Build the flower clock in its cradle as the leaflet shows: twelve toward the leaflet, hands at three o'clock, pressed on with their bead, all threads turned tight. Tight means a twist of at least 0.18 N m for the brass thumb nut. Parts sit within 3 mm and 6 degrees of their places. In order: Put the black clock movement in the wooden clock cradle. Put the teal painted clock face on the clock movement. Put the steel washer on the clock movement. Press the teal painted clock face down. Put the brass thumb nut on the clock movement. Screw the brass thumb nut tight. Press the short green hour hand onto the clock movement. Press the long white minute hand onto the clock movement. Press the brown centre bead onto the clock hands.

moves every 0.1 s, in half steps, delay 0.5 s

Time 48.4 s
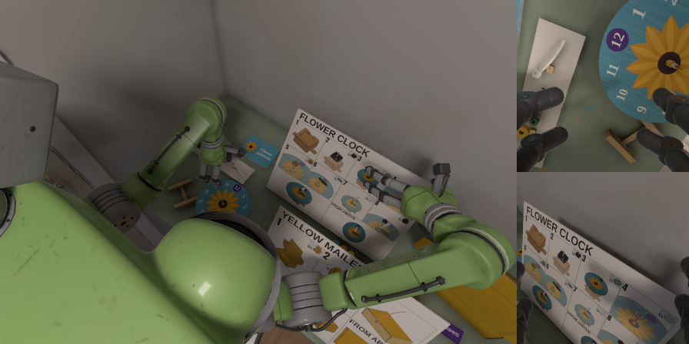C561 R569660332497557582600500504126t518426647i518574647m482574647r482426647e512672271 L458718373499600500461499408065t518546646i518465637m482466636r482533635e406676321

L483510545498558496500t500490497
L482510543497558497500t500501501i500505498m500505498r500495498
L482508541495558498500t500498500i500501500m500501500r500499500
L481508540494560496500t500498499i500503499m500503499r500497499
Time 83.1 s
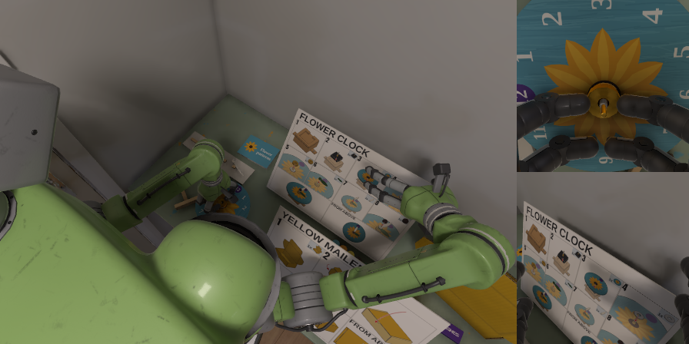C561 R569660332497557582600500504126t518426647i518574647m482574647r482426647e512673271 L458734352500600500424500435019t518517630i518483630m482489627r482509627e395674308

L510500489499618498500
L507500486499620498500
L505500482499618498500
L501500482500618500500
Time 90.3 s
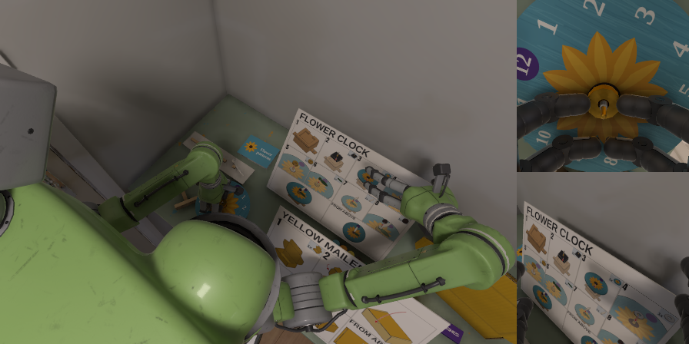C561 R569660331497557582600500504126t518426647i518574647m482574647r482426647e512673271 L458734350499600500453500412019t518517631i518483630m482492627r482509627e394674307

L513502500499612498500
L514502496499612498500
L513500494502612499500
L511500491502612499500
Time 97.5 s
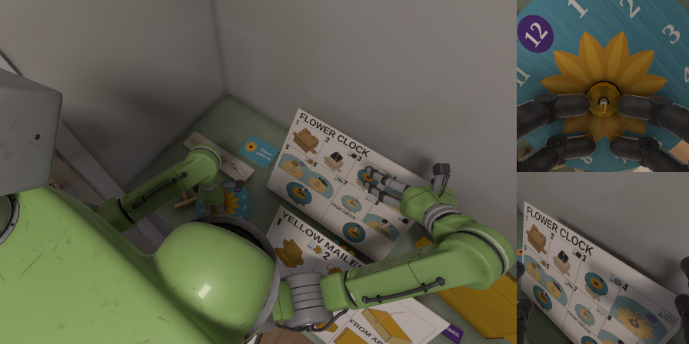C561 R569660332497557582600500504126t518426647i518574647m482574647r482426647e513673271 L457733349500600501483501401019t518517630i518482630m482488629r482512629e393673306

L514502502500622500500
L514504498500622500500
L515504493500622500500
L513504490500620500500
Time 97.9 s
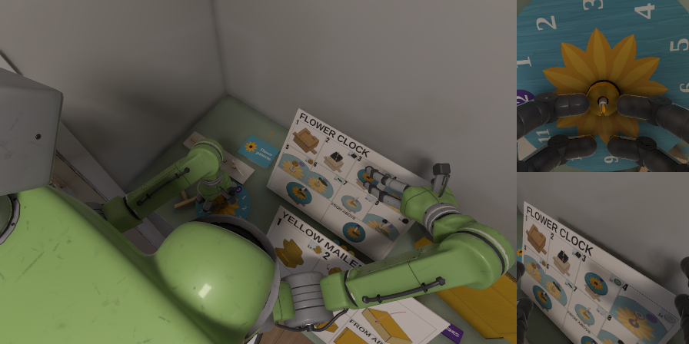C561 R569660332497557582600500504126t518426647i518574647m482574647r482426647e513673271 L459733352500600501419501441019t518517630i518482630m482488629r482512629e395675307

L511504486500620500500
L508504483502622499500
L504504480502622499500
L500504480500622500500
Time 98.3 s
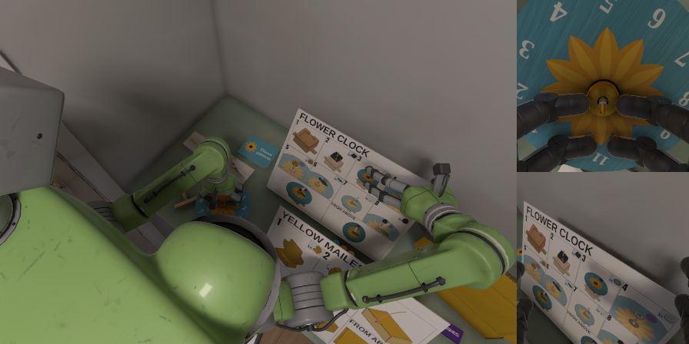C561 R569660332497557582600500504126t518426647i518574647m482574647r482426647e513673271 L463733353501600500407501536019t518517630i518482630m482488629r482512629e399679310

L495504480500622500500
L491504480499622498500
L487504482499620498500
L484504485500620500500
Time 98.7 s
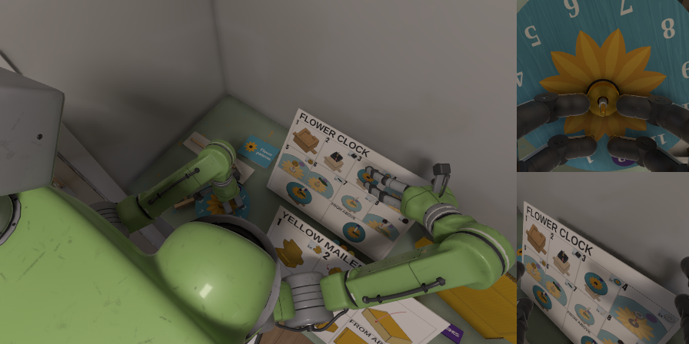C561 R569660331497557582600500504126t518426647i518574647m482574647r482426647e513673271 L466733350501600500469500595019t518517630i518482630m482488629r482512629e400681310

L482504489500622500500
L479504492500622500500
L478504495498614501500
L486504498498572501500
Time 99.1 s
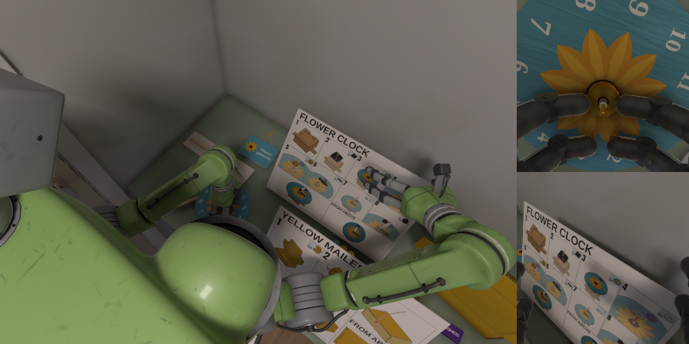C561 R569660331497557582600500504126t518426647i518574647m482574647r482426647e513673271 L466733346501600500544500590019t518517630i518482630m482488629r482512629e399683309

hold
hold
L496504500500500500500
hold
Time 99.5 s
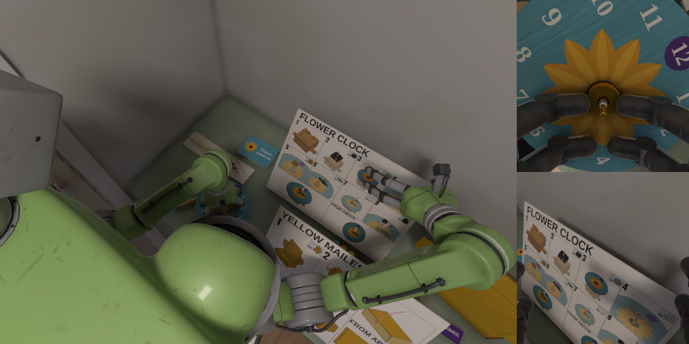C561 R569659331497557582600500504126t518426647i518574647m482574647r482426647e513673271 L462733344500600500597500523019t518517630i518483630m482488629r482512629e396686308

Le506522504
hold
hold
L497500499500500500500
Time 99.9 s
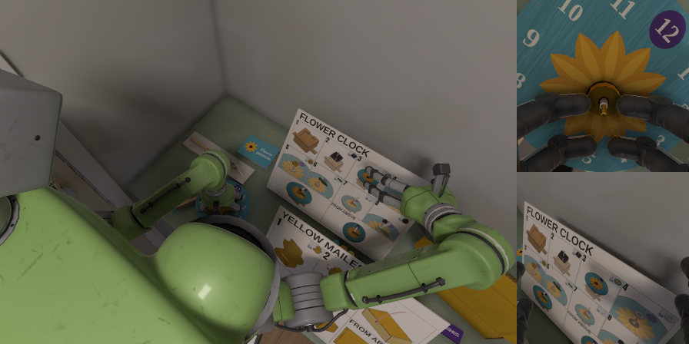C561 R569659331497557582600500504126t518426647i518574647m482574647r482426647e513673271 L461733344500600500600500501019t518517630i518483630m482488629r482512629e396687307

hold
hold
hold
L497500499
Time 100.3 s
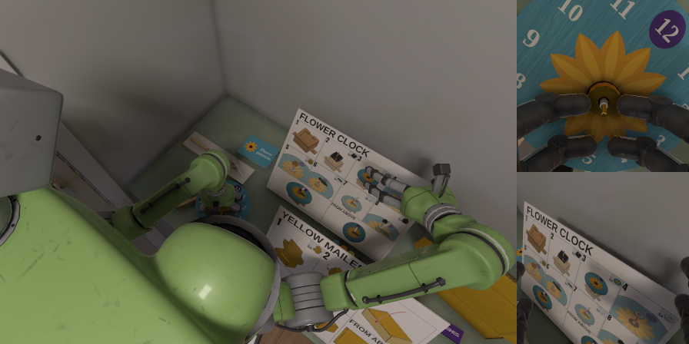C561 R569660331497557582600500504126t518426647i518574647m482574647r482426647e513673271 L461733344500600500600500501019t518517630i518483630m482488629r482512629e396688307

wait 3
Li500505498
L498502501500496500500t500498499i500503499
L498504501500490500500t500501500i500500501
L500504500498482501500i500499500m500499500r500501500
L500504500497474499500t500502500i500498500m500498500r500502500
L503504501499458498500t500503500i500497500m500497500r500503500
L506502504500438500500t500504500i500496500m500496500r500504500
L511498506500412500500t500505501i500495500m500492501r500508501
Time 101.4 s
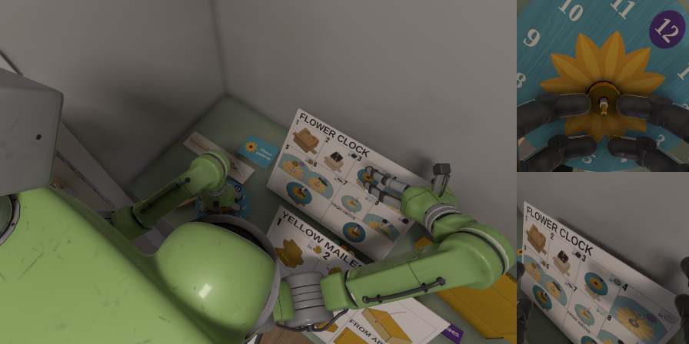C561 R569660331497557582600500504126t518426647i518574647m482574647r482426647e513673271 L462733344500600500600500503019t518517630i518483630m482488629r482512629e396687307

L512498508500392500500i500497500r500508501
L509498511500384500500t500501500m500495501r500506501
L507498515500382500500t500499500m500497501r500503501
L503500516501380502500
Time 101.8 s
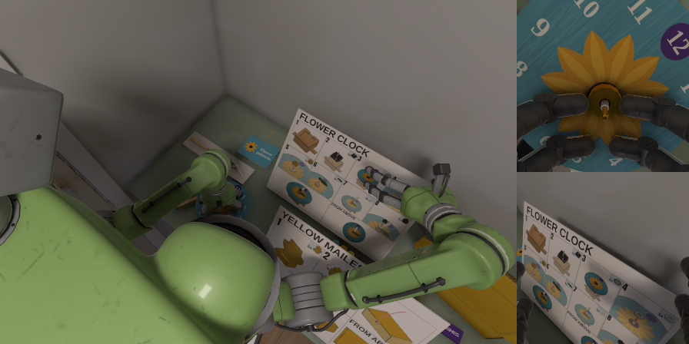C561 R569660332497557582600500504126t518426647i518574647m482574647r482426647e513673271 L462734344500600499596500528024t518521630i518481630m482486629r482514629e397686308

L500500515501380502500t500499500
L497498517502382499500
L492498517502382499500
L487500515500382500500e498494501
